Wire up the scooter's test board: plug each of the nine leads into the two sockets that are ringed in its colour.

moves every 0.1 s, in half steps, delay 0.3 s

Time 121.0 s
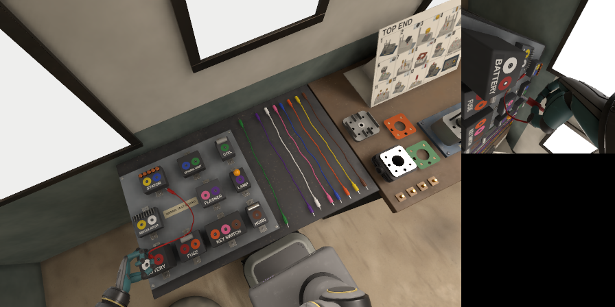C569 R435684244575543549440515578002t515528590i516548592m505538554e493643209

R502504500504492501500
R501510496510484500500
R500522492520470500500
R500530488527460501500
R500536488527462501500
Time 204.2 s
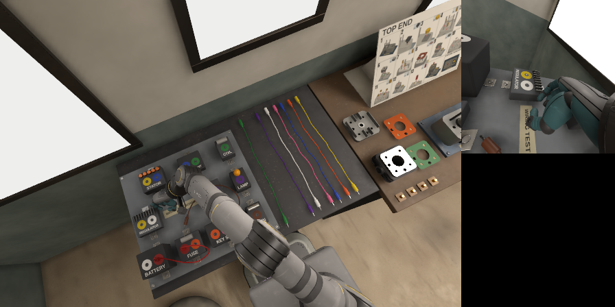C569 R431713280496593463401500511009t514524591i514555592m505537562e508633250

R571512490500516500500
R584516490500518500500
R584518490500518500500
R567516491500514500500
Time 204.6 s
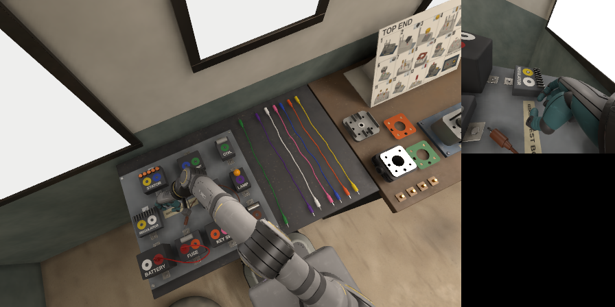C569 R435714279495593463401500514009t514524591i514555592m505537562e510630250

R548512495500510500500
hold
R512504500
hold
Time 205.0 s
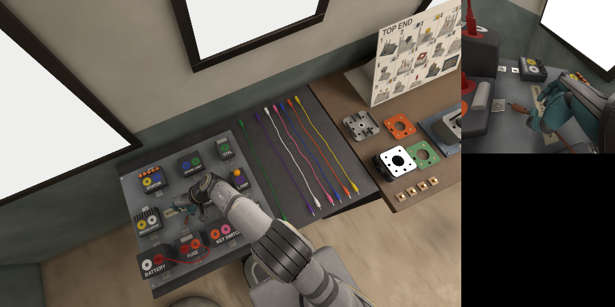C569 R447717278491593464403500524009t514524591i514555592m505537562e516622249

hold
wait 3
R501494496509502496500
R500488488519502494500
R498480478535504491500
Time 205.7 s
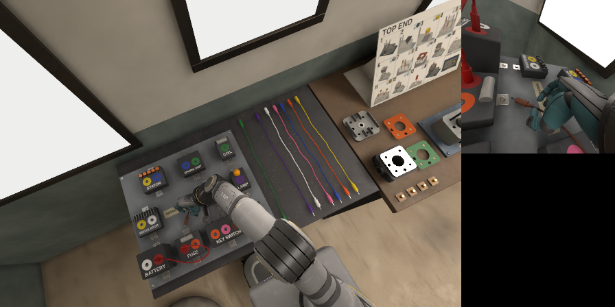C569 R449718277491593464403500525009t514524591i514555592m505537562e518621249

R497478472544504487500
R497494474542504488500
R497512482533502491500
R498528490519502494500
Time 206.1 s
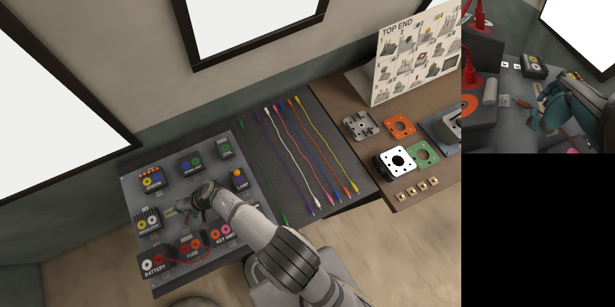C569 R449716276493597476404500527009t514524591i514555592m505537562e518617246

R501534496
R502530498
R502522500
hold
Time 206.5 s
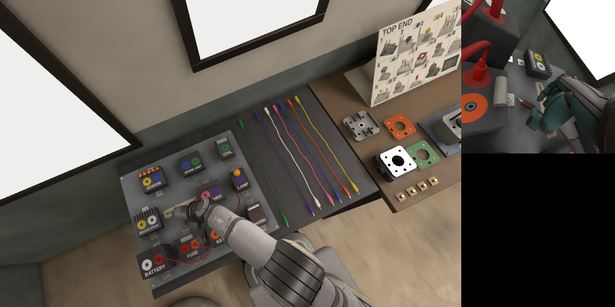C569 R449718273498600493404500528009t514524591i514555592m505537562e519614240

hold
hold
hold
Rt500503500i500497500
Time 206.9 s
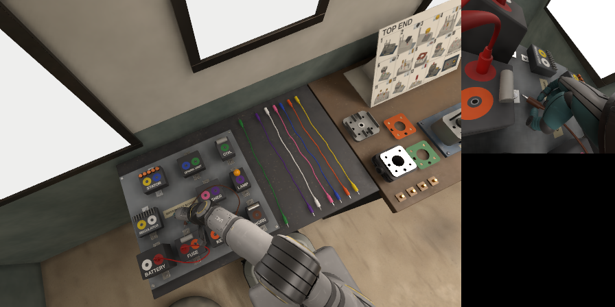C569 R449722273498600494404500528009t514524591i514555592m505537562e518616242

Rt501505500i501495500
hold
Rt500503500i500495500
Ri500495500
Rt500498499i500498499
Rt500501497i501496497m500500498
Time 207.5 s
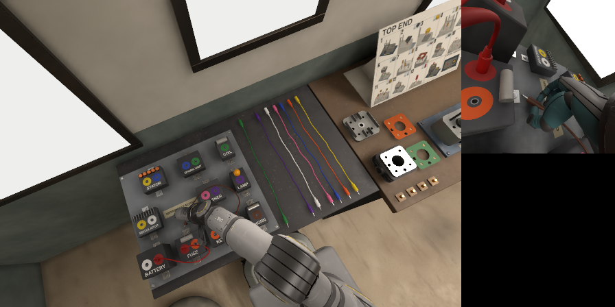C569 R449722273498600494404500528003t515528591i515552592m505537562e518616242

Rt501505496i501494496m500500497
R502498502t501507496
R502492502t501508497i501493497m500500497
R502482502
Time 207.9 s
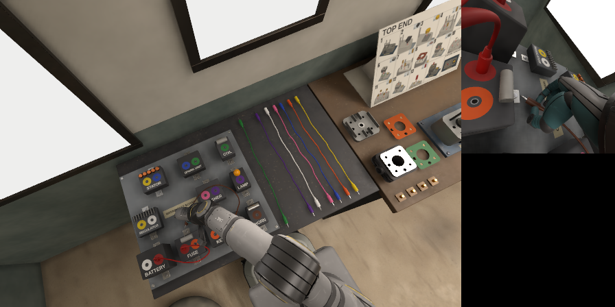C569 R449722273498600494404500528003t515527590i515549591m505537562e518616242

R500472502m500500497
R502464502i501493497
R502460500m500500497
R502462500
